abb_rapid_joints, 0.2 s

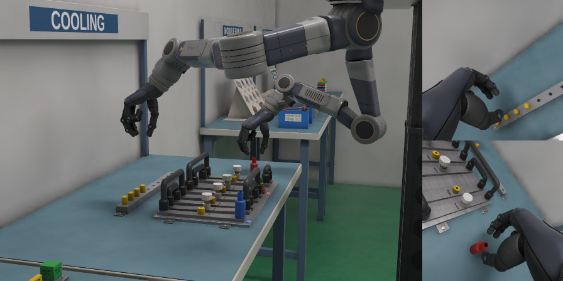R joints 0 -5 17 114 28 -82 -44, 393 -211 83, 0 1 -100, 87 50 0, 34, tips 15 23 124, 24 71 125, 6 71 125, -10 40 66, -22 39 59. L joints 40 78 -90 81 51 -61 48, 622 187 197, 0 0 -100, -100 1 0, 26, tips 15 -26 124, 24 -67 126, 7 -68 126, -9 -40 65, -22 -38 59. Torso joints 671. Base. Camera 37 1579 440, 27 -95 -18, -96 -27 0
T_ROB_R: MoveAbsJ [-0.2,-5.4,17.3,113.8,28.2,-82.0,-43.8], vmax, fine, tool0;
T_ROB_R: g_MoveTo 33.8;
T_ROB_R: Set_thumb [15.1,22.7,124.4];
T_ROB_R: Set_index [23.6,71.4,125.1];
T_ROB_R: Set_middle [6.1,71.4,125.4];
T_ROB_R: Set_ring [-9.9,40.2,65.9];
T_ROB_R: Set_little [-21.6,39.0,59.2];
T_ROB_L: MoveAbsJ [39.9,78.2,-89.9,80.9,51.3,-61.2,48.1], vmax, fine, tool0;
T_ROB_L: g_MoveTo 26.4;
T_ROB_L: Set_thumb [15.1,-25.9,124.4];
T_ROB_L: Set_index [24.0,-67.0,125.7];
T_ROB_L: Set_middle [6.8,-67.5,125.5];
T_ROB_L: Set_ring [-9.5,-39.9,65.4];
T_ROB_L: Set_little [-21.5,-38.5,59.2];
Set_torso [671.3];
Set_base [0.0,0.0,0.0];

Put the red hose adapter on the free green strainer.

T_ROB_R: MoveAbsJ [-0.3,-5.8,17.2,113.4,28.2,-81.2,-44.0], vmax, fine, tool0;
T_ROB_R: Set_thumb [15.0,23.2,124.4];
T_ROB_R: Set_index [23.6,71.5,125.1];
T_ROB_R: Set_middle [5.9,72.1,125.2];
T_ROB_R: Set_ring [-10.0,41.0,65.8];
T_ROB_R: Set_little [-21.4,38.9,59.3];
T_ROB_L: Set_thumb [15.3,-26.7,124.4];
T_ROB_L: Set_middle [6.8,-67.6,125.5];
T_ROB_L: Set_ring [-9.5,-39.9,65.2];
T_ROB_L: Set_little [-21.2,-38.4,58.7];
